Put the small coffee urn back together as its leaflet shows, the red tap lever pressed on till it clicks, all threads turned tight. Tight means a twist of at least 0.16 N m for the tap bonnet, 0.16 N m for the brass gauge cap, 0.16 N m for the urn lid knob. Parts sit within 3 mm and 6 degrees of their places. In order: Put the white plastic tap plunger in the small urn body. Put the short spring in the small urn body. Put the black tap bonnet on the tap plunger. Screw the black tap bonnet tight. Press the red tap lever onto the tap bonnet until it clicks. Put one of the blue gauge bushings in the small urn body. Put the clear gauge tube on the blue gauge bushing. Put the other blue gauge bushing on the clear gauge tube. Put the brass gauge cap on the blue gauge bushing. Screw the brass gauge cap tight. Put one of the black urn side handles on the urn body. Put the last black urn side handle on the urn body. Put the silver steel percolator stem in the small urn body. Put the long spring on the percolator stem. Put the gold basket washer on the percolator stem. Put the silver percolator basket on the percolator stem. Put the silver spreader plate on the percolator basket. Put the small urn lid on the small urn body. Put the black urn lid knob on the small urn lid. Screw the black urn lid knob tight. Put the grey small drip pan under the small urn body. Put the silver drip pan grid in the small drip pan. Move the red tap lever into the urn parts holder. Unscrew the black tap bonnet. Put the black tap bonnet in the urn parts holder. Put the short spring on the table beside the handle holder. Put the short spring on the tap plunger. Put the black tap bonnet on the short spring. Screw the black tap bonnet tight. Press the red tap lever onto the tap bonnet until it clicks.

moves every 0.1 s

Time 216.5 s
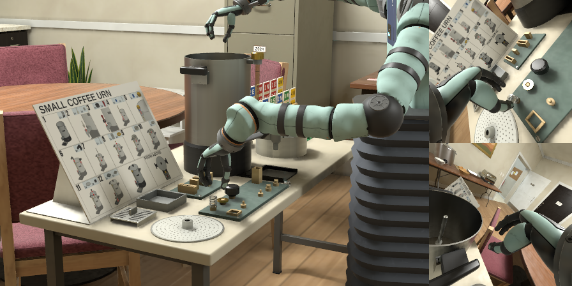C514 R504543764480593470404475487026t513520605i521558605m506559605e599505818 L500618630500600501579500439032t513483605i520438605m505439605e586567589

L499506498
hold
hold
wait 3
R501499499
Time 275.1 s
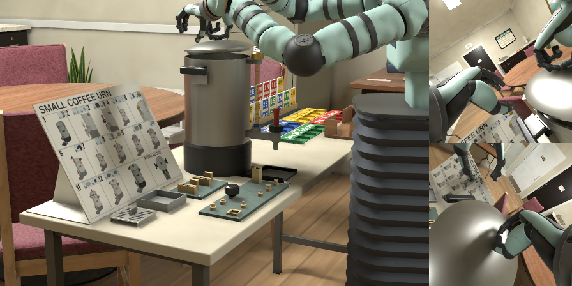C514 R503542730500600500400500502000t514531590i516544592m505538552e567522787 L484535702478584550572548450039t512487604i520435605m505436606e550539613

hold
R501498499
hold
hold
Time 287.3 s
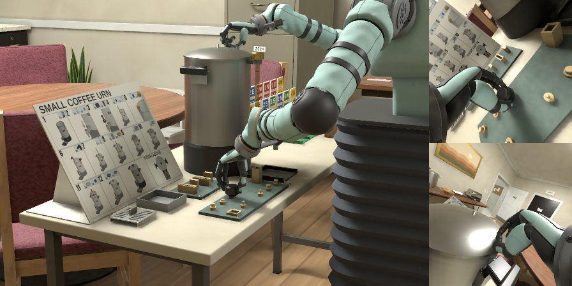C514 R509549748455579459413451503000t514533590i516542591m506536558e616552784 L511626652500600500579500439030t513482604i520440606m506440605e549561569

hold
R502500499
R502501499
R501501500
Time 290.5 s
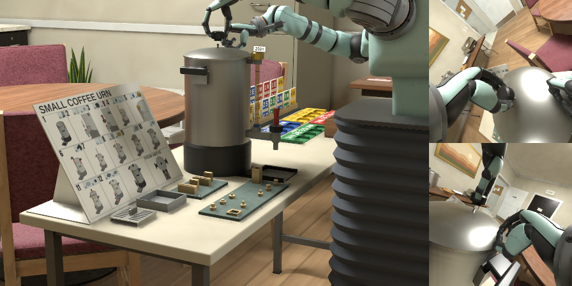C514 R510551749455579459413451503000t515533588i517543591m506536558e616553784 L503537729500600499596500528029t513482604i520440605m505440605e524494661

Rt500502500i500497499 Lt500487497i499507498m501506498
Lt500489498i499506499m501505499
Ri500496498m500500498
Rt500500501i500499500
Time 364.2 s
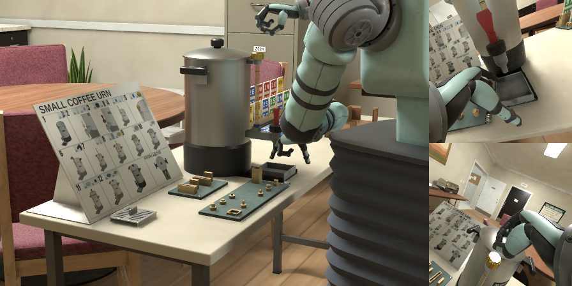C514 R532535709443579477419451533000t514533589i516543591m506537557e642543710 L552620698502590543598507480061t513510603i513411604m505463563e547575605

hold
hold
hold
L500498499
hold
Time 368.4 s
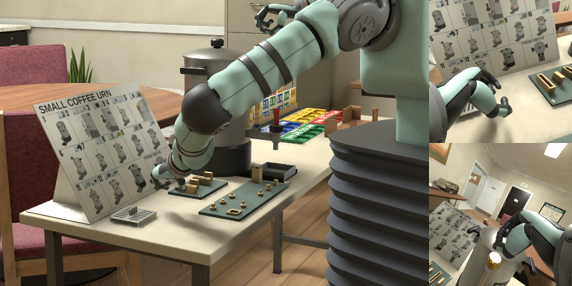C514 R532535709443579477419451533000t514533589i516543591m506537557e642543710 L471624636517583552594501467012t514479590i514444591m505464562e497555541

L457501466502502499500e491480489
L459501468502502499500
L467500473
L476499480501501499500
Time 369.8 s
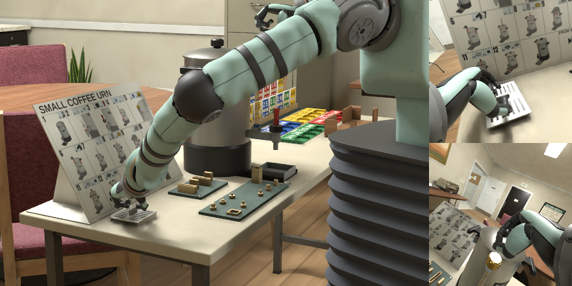C514 R532535709443579477419451533000t514533589i516543591m506537557e642543710 L452630621521582553593499464012t515478590i514444591m505463563e494549539

L501507500500500501500
hold
L501499499
Lt500497500i500502500
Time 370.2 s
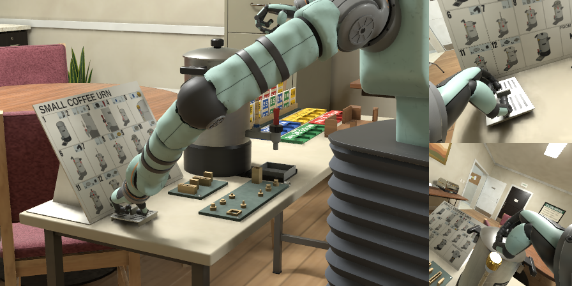C514 R532535709443579477419451533000t514533589i516543591m506537557e642543710 L452633621521582553593500464012t515478590i514444591m505463563e495552540

L501498500t500495500i500504500
hold
Li500504500
Lt500498500i500504500
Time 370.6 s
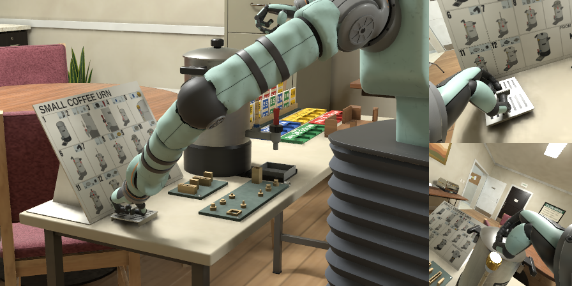C514 R532535709443579477419451533000t514533589i516543591m506537557e642543710 L452633621521582553593500464005t515473590i515448591m505463563e495552540

Li500504500
Lt500498500i501505500
Lt500498500i501505500
Lt500497500i501505500
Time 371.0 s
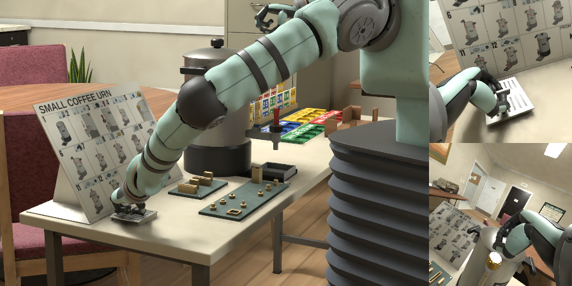C514 R532535709443579477419451533000t514533589i516543591m506537557e642543710 L452633621521582553593500464001t515472591i516453592m505463563e495552540

Lt500496500i500505500
Lt500499500i500504500
Lt500499499i500501499m500500499
Lt501497497i501503497m500500497
hold
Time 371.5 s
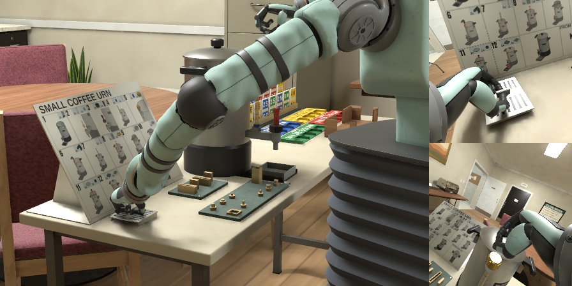C514 R532535709443579477419451533000t514533589i516543591m506537557e642543710 L452633621521582553593500464000t515470590i516455591m505463561e495552540

Lt501495498i501504498m500500497
Lt500496499m500500497
hold
Lm500500497
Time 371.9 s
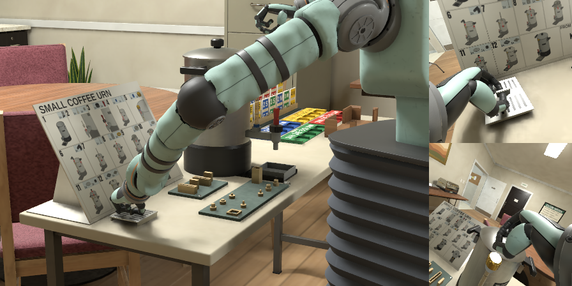C514 R532535709443579477419451533000t514533589i516543591m506537557e642543710 L452633621521582553593500464000t515470590i516455592m505463558e495552540

hold
L502498500
L502497501m500500498
hold
hold
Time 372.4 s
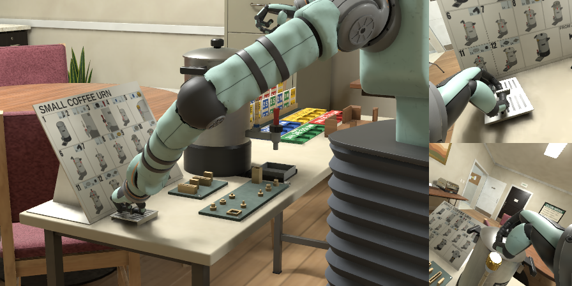C514 R532535709443579477419451533000t514533589i516543591m506537557e642543710 L453632622520582553593500464000t515470590i516455592m505463555e495552540

hold
L504485501
L510474505
Ri501499500 L524477514
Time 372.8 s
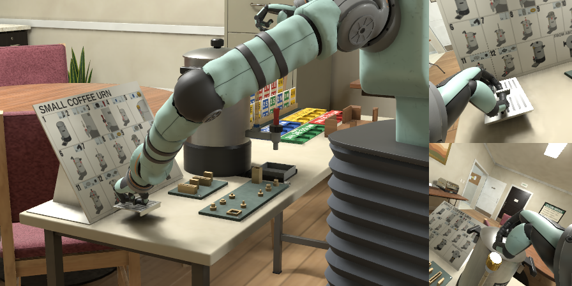C514 R532535709443579477419451533000t514533589i516543591m506537557e642543710 L456626624520582553593500464000t515470590i516455592m505463554e494548538

L538484523
L545488527e504509503
Ri500499499 L546490529e504512507
L546491529e505515511
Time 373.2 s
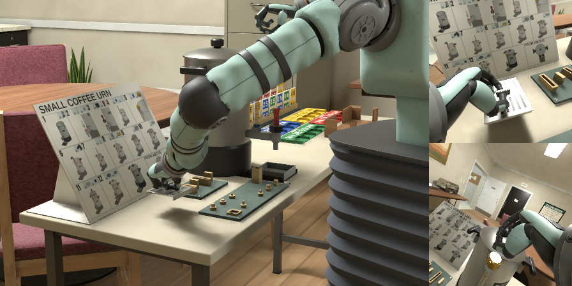C514 R532535709443579477419451533000t514533589i517543591m506537557e642543710 L475621636520582553593500464000t514470590i516456592m505463554e496551538

L546491528
Ri500498499 L546490528
L546491528
L546491528e510520523
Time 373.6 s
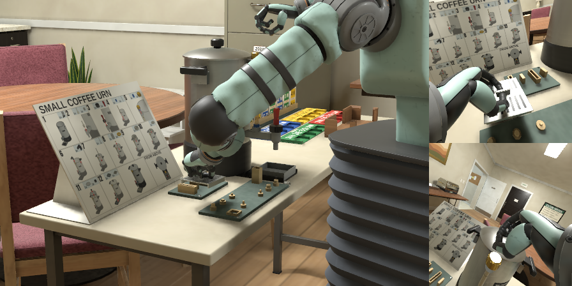C514 R532535709443579477419451533000t514533589i517543591m506537557e642543710 L495618648520582553593500464000t514470590i516456592m505463554e500560544

L546491528e510519526
L545490528
L545490528
L545492529e520521533
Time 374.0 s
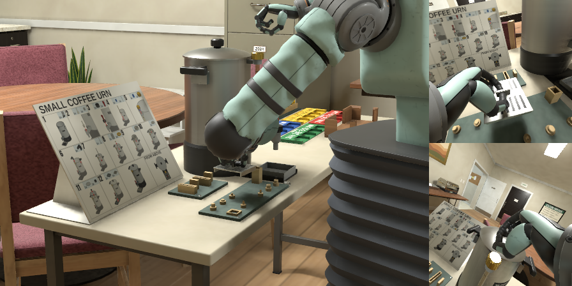C514 R532535709443579477419451533000t514533589i517543591m506537557e642543710 L515614661520582553593500464000t514470590i516456592m505463554e507570556

L545494530e521518536
L543496531e525516538
L542499533500501500500e527513539
L540502535e529510540
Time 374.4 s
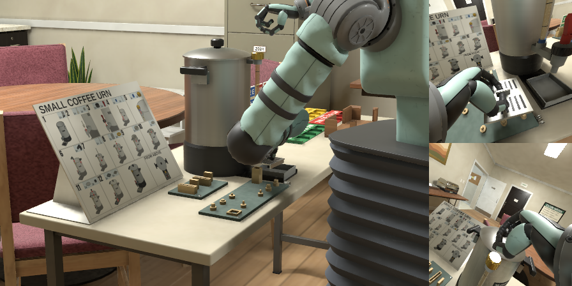C514 R532535709443579477419451533000t514533589i517543591m506537557e642543710 L534614676521582553593500463000t514470590i516456592m505463554e518577572

L538504536e529506541
L536507536e529501541
L533510537e530496542
L529512538e529491542
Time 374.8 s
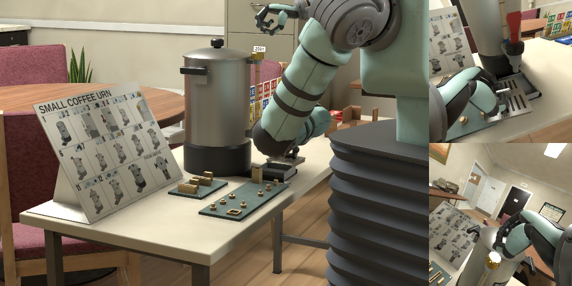C514 R532535709443579477419451533000t514533589i517543591m506537557e642543710 L550619693521583553593500463000t514470590i516456592m505463554e531578591

L522513538e526487541
L501510531e514484533
L481507523e501484523
L473504516e495486516
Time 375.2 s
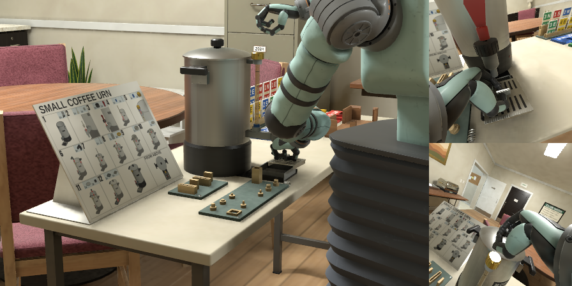C514 R532535709443579477419451533000t514533589i517542591m506537557e642543710 L549624706521582553593500463000t514470590i516456592m505463554e538572605

L475502511e494488512
L485500505e496493507
hold
hold
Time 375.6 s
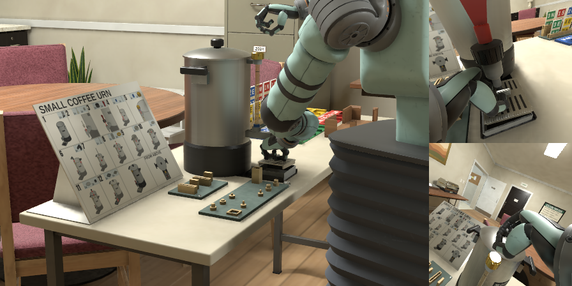C514 R532535709443579477419451533000t514533589i517543591m506537557e642543710 L544624709521582553593500463000t514470590i516456592m505463554e537569608

hold
hold
hold
L498499498
Lt502496499m500499500
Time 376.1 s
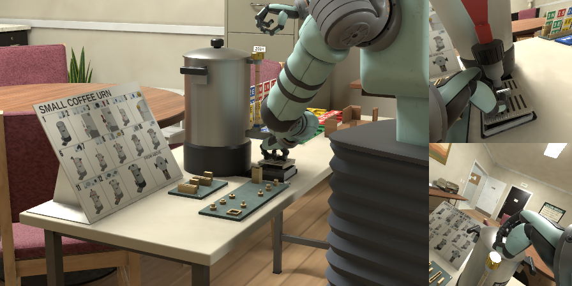C514 R532535709443579477419451533000t514533589i517543591m506537557e642543710 L544624709521582553593500463000t514470590i516456592m505463554e536569608

L500499498
L500499498
hold
hold
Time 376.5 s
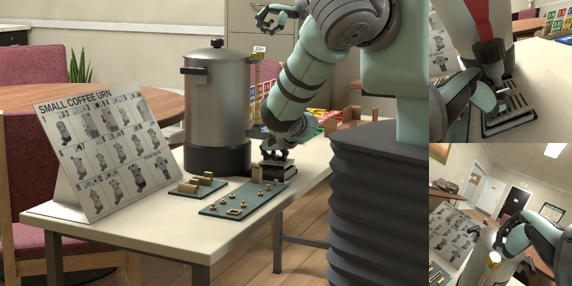C514 R532535709443579477419451533000t514533589i517543591m506537557e642543710 L543625709521582553593500463000t515470591i516456592m505462554e536569608

L500500499503502499500
L500502499505503497500
L500505498504502497500
L500507498502501499500
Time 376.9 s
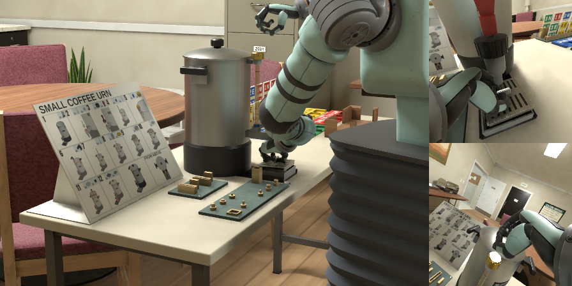C514 R532535709443579477419451533000t514533589i517542591m506537557e642543710 L544626709525579556592499460000t515470591i516456592m505462554e535570606

L500507499
L499506500
L499505500
hold
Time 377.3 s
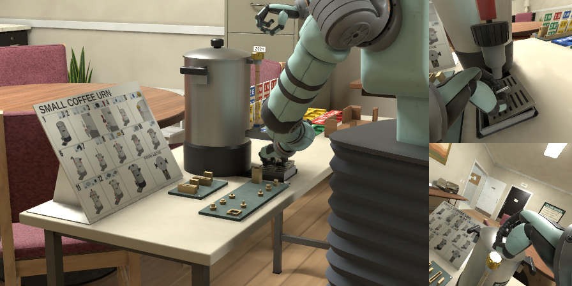C514 R532535709443579477419451533000t514533589i517543591m506537557e642543710 L544629709525579557592499460000t516470590i516455591m505462554e537570607

hold
L499495499
L499489499
L500486499
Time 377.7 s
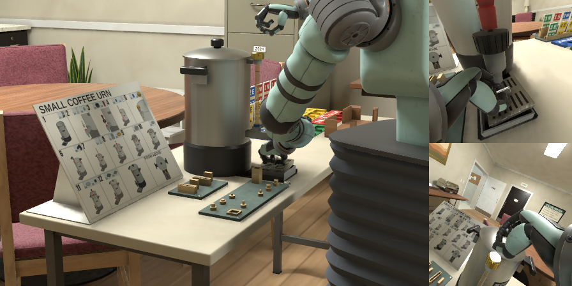C514 R532535709443579477419451533000t514533589i517543591m506537557e642543710 L543627709525579556592499460000t516470591i516455592m505462554e536570607

L500487499
L500491499
hold
hold
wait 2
